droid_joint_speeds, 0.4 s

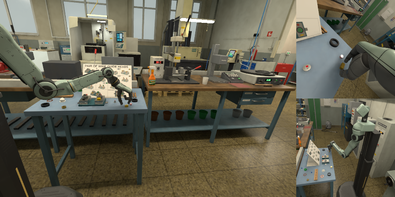R joints 60 19 87 -10 -70 17, 377 -556 901, 0 0 -100, 23 -97 0, 19, tips 19 29 149, 20 83 150, 8 52 90, -14 48 79. Torso joints 733. Base. Camera -602 -560 1320, 92 -16 -37, -15 -99 5

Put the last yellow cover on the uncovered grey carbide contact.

[0.03, 0.03, -0.04, 0.01, 0.02, -0.01, 0.84, 0.000, 0.000, 0.000, 0.000, 0.000, 0.000, 0.000, 0.000, 0.000, 0.000, 0.000, 0.000, 0.000, 0.000, 0.000, 0.000]
